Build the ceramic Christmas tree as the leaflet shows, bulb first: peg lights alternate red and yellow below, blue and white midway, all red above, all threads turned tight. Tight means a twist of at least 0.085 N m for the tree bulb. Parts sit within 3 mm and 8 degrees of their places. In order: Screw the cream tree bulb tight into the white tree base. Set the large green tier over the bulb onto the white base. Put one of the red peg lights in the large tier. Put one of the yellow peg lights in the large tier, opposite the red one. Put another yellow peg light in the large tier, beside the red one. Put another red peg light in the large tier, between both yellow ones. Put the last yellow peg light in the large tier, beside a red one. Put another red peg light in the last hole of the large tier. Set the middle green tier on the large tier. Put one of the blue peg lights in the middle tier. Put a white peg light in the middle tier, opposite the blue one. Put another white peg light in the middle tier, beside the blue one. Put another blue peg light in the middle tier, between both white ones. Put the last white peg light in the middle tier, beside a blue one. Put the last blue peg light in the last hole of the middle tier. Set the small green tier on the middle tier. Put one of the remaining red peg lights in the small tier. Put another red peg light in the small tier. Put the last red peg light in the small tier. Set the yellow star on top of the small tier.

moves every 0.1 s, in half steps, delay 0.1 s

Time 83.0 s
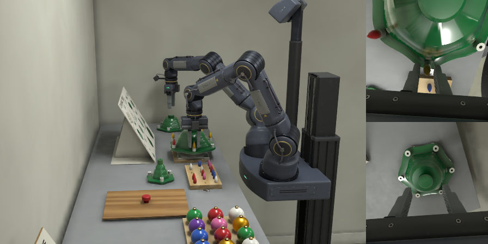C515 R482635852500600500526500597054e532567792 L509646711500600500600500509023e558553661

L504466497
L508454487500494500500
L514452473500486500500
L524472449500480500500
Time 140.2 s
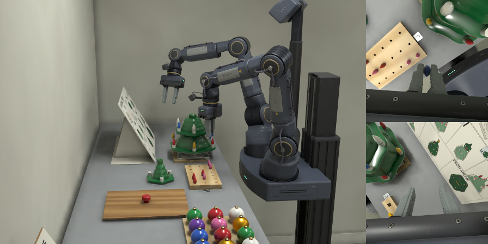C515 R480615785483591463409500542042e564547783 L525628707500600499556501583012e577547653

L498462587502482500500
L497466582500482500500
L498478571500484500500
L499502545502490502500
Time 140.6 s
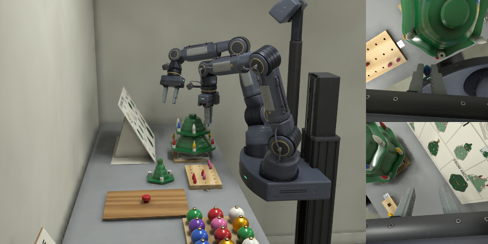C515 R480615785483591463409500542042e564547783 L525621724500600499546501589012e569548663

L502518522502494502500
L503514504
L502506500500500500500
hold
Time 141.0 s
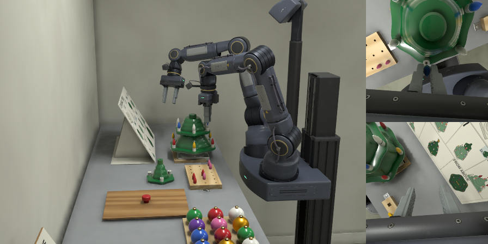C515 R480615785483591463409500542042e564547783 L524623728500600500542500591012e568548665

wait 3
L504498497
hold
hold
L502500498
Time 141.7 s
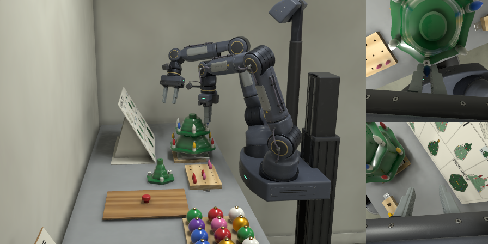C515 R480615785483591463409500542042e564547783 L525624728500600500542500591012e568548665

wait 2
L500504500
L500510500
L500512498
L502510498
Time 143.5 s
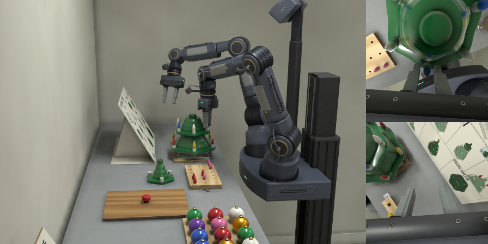C515 R480615785483591463409500542042e564547783 L524628728500600500542500591024e566549665

R502504463e504496485 L504460497500502500500
R502506437e504496477 L505454483500514500500
R500510415e508496472 L508458464500526500500
R500512405e505496471 L514482449500534500500
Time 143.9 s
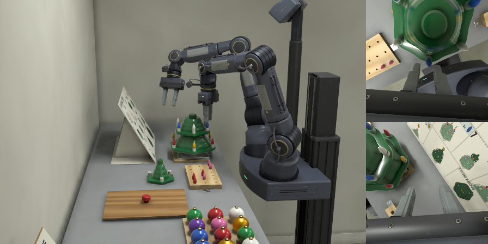C515 R480617770483591463409500542042e565546779 L525619723500600500554500584024e570548662

R501512398e503498467 L518504438500538500500
R502512402e500500464 L518518436500536500500
R502512400e497502458 L516522437500536500500
R500512401 L516522437500538500500
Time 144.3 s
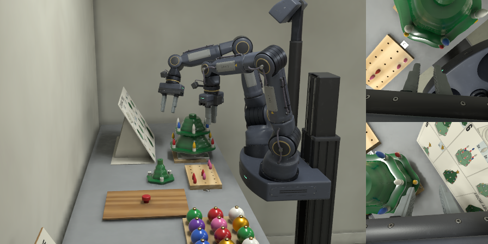C515 R480619750483591463409500542042e566546770 L528622711500600500573500568024e578547653

R500512401 L516522438500538500500
R500512401 L516524438498538500500
R500512401 L516524437498538500500
R500514401e492512440 L516522437500538500500
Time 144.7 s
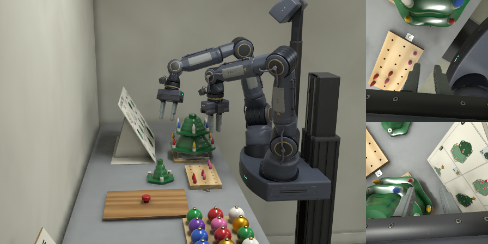C515 R479623726483591463409500542042e564547761 L531629695500600500591500540024e587547647

R500512401e492516439 L518522438500536500500
R500512403e492518442 L516522440500536500500
R500512405 L515520443498534500500
R500512405 L511516458498528500500
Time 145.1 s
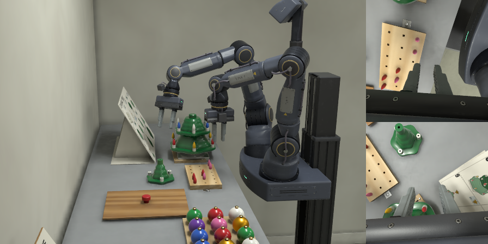C515 R478626706483591463409500542042e561551747 L534633683500600500598500518024e596547644

R500512405 L510510472500520500500
R500512401 L506504485
R500514401e489536437
R499514409
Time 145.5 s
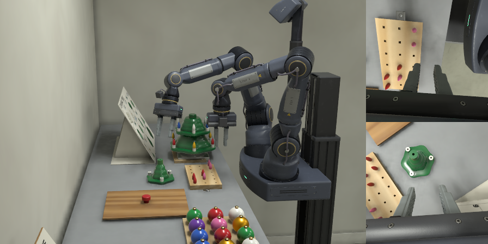C515 R478629682483592463409500542042e559558735 L535635679500600500600500509024e599548644

R502516415
R501522443
R501526469
R500516488
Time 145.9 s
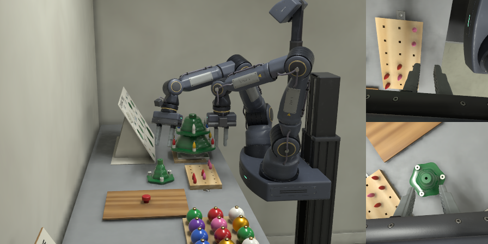C515 R477634671483591463409500542042e556564726 L535635679500600500600500509024e599547644

hold
hold
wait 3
R501498506 L501500504
hold
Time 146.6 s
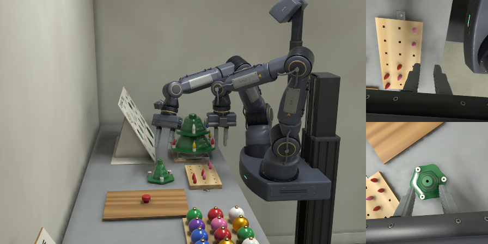C515 R477635670483591463409500542042e556565726 L535635679500600500600500509024e599547644

L501498504
L503498504
hold
hold
R496500490
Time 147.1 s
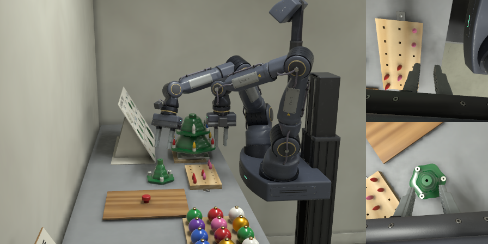C515 R477635670483591463409500542042e556565726 L535635680500600500600500509024e599547644

R490504475
R490520475
R495540485
R497548494
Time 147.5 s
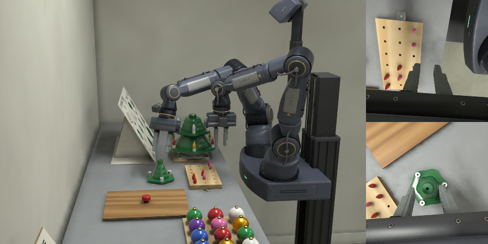C515 R475640666483591463409500542042e553569723 L535635679500600500600500509024e599547644

R500546500e495516485
R502532502e500512488
R504516501e499506494
R502504502e498502500
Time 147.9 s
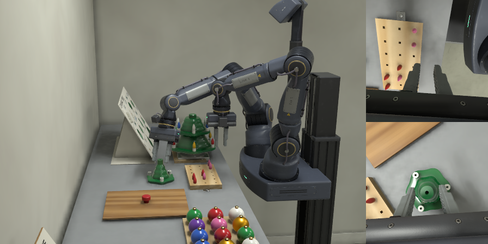C515 R475647665483591463409500542042e552571721 L535635679500600500600500509024e599548644

hold
hold
R500498502500500500460
R500498502500500500460
R502498502500500500460
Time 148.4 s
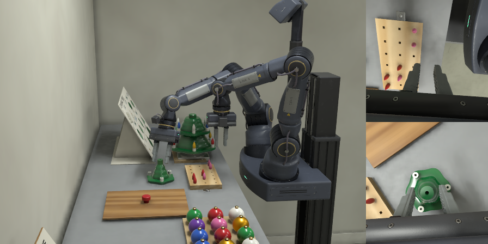C515 R475647665483591463409500542042e552572721 L535635679500600500600500509024e599548644

hold
R502498502500500500468
hold
hold
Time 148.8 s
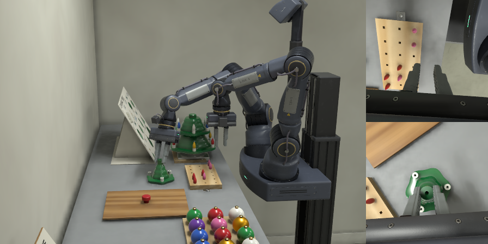C515 R475647665483591463409500542021e552572721 L535635679500600500600500509024e599548644

R501484504
R503464504
R506438509500510502500
R507418519500522502500
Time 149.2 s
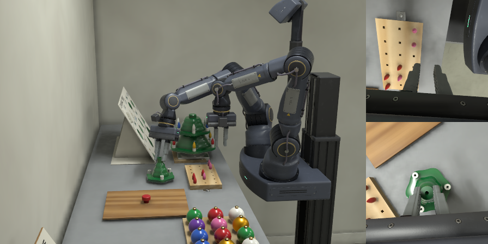C515 R475642666483592464410500543021e554569722 L535635679500600500600500509024e599548644

R514414536500528500500
R523416553500532500500e556458519
R529426564500534500500e564458522
R534432571500534500500e566458530
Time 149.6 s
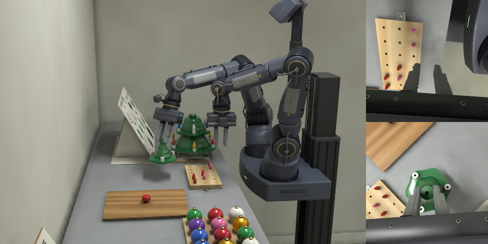C515 R479624674475591468422500562021e566560727 L535635680500600500600500509024e599547644

R535442577500534500500e564462534
R536446583500534500500e564466534
R539448585500534500500e564472534
R538450583500532500500e560478532
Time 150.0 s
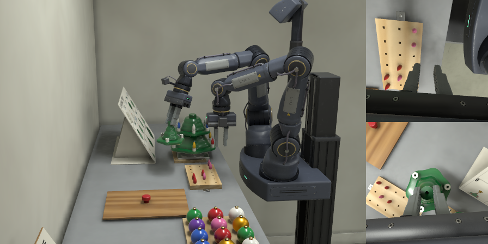C515 R486612691467591475440500580021e581552734 L535635680500600500600500509024e599547644

R538450583502534500500
R541448584502534500500
R541448584500534500500
R541450584500534500500
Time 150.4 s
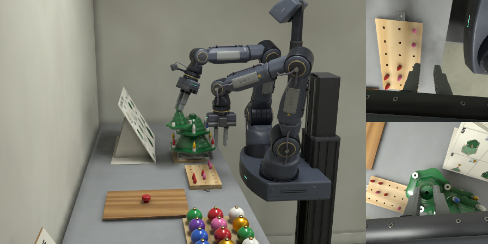C515 R495601709462591484462500593021e593548742 L535635680500600500600500509024e599548644

R541452586502534500500e552496522
R541454584502534500500e549500516
R538472581500532500500e545504515
R535494575500528500500
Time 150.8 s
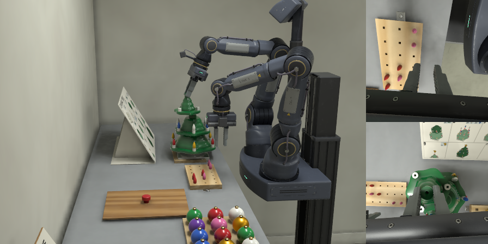C515 R503591727459591494487500599021e604548747 L535635680500600500600500509024e598548644

R525516553502522500500
R512530524502516500500e516504497
R505524507e506500501
Re502500502
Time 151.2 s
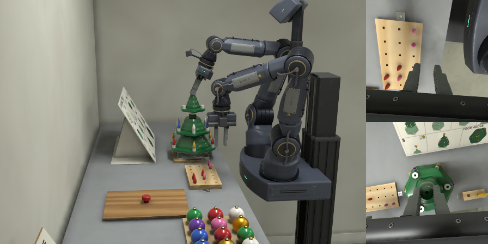C515 R508595736460591501502500600021e609549748 L535635680500600500600500509024e599548644

hold
hold
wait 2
R500500500
hold
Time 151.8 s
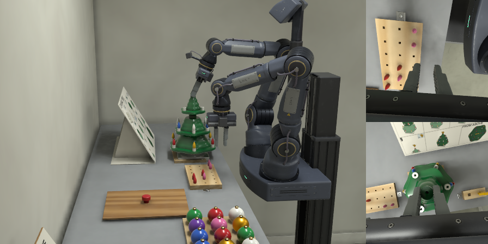C515 R508596736460591501502500600021e608549748 L535635680500600500600500509024e599548644

hold
hold
R502508502500502502500
R502520502500504502500
R502522500500504500500e502500502
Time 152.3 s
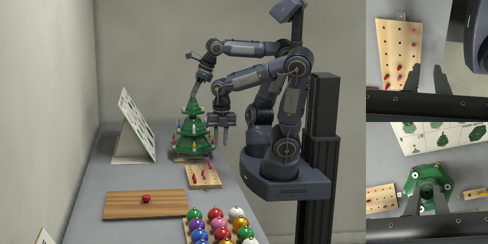C515 R508598736459591502503500600021e609549747 L535635680500600500600500509024e599548644

R502522502e498496511
R502516502e499496508
R504510501
hold
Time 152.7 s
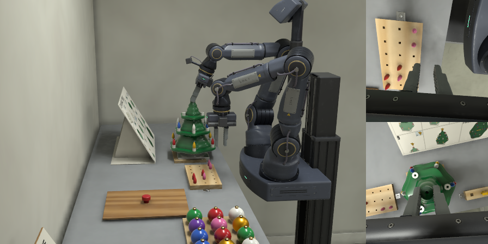C515 R508602736459591502505500600021e609549748 L535635680500600500600500509024e599547644

R502502502
hold
hold
R502502502500500500515
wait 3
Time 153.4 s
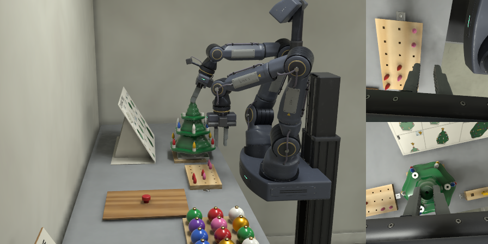C515 R508602736459591502505500600022e609549748 L535635680500600500600500509024e599547644

hold
hold
R502488500 L495500493
R502468500 L486506480
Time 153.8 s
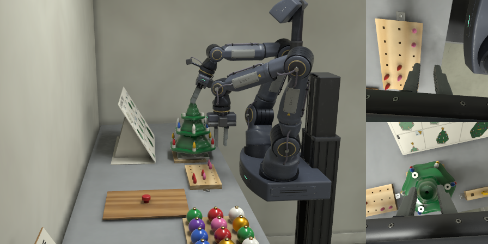C515 R508602736459591502505500600036e609549748 L534635679500600500600500509024e598548644

R501458508500492498490 L472512464
R505464519501480496500 L459516448
R508482533501470494500 L448522434
R511508541501466492500 L445524428
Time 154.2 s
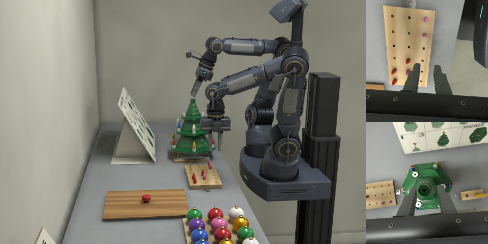C515 R509595740462592497491500600035e608546757 L526639668500600501600500509024e593548644

R511528543500466490500 L443524426
R511536543502464489500 L443524424
R513538542505464491500 L448532430
R513536542505464493500e490498536 L456542441
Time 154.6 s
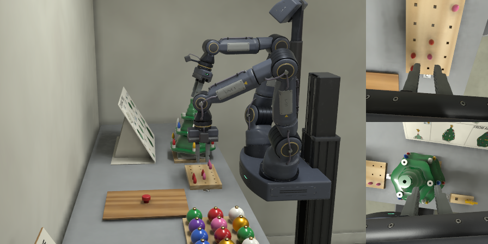C515 R511602749471595489464500593026e605544773 L513645652501600501600499509024e581550642

R513536542505464493500e492498512 L469548459
R513536542505464491500e490498502 L486550480
R514536544505464491500e487498496 L497546494
R514536544505466493500e487498494 L502538502
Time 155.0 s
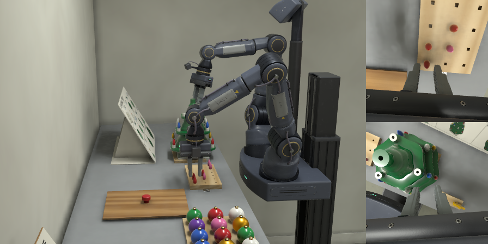C515 R514611759481597485437500578026e602544774 L508657646500600500600500509024e573553640

R512536545507466495500e483498507 L502526502
R512536545507464495500e481498521 L502512502
R512536545507464495500e481498517
R512536545507464495500e481498517
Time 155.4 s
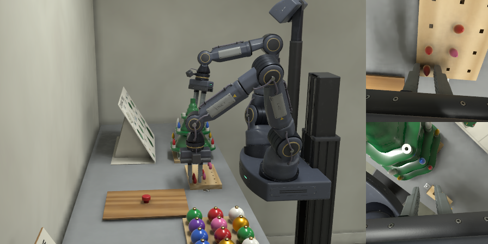C515 R516619768489598486421500561026e599543777 L509660646500600500600500509024e571554640

R512536545507464495500
R512536547509464494500
R512534547510464496500
R512536547510464498500e484500515
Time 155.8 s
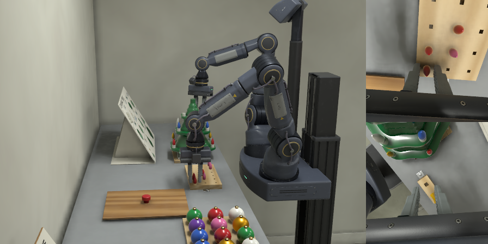C515 R518628779497599490406500533026e594543784 L509660646500600500600500509024e571554640

R512536545508464499500e486502513
R512536545510464498500
R510536545510464498500
R510532545510466500500
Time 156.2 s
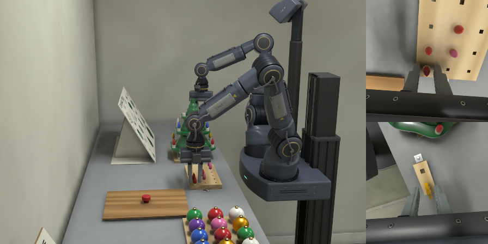C515 R520635788500600496400500509026e591544789 L509660646500600500600500509024e571554640

R509528539508470501500
R507522529506478501500
R505514517504486499500
hold
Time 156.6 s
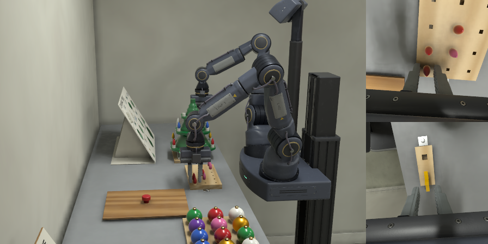C515 R521640794500600500400500492026e590545792 L509660646500600500600500509024e571554640

hold
hold
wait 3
L502500498
hold
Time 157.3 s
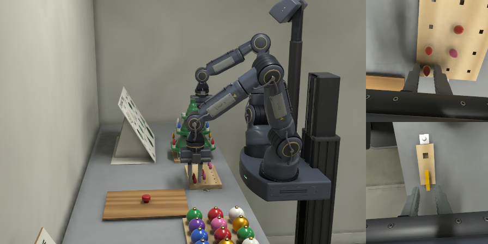C515 R521640794500600500400500491026e590545792 L509660646500600500600500509024e571554640

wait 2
L500498502500500500484
hold
L502498500
hold
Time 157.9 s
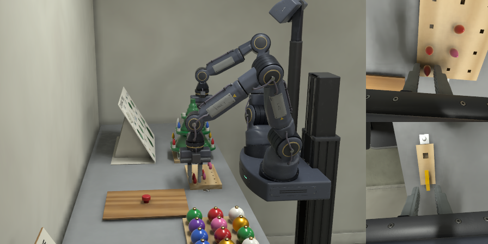C515 R521640794500600500400500491026e590545792 L508660646500600500600500509012e571554640

hold
hold
L502488502
L502470502
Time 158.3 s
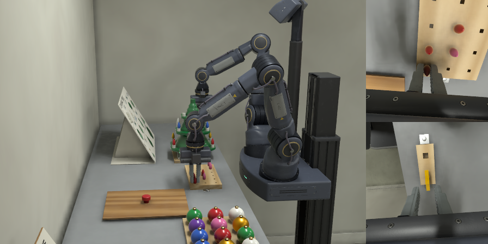C515 R521640794500600500400500491026e590545792 L508659646500600500600500509011e571554640

L505452515
L509438539
L513434563
L516440581
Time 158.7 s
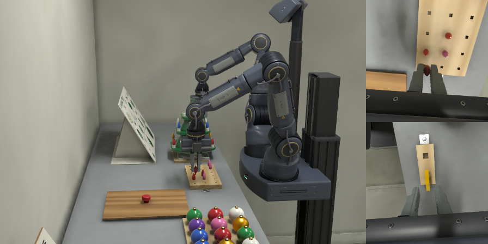C515 R521640794500600500400500491026e590545792 L510646654500600500600500509011e578551642

L517450586
L517452588
L519452590
L519452590
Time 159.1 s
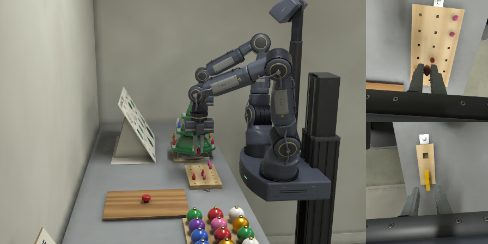C515 R521640794500600500400500491026e590545792 L513636673500600500600500509011e581549645

L519452592
L517452590
L517452590
L518452592
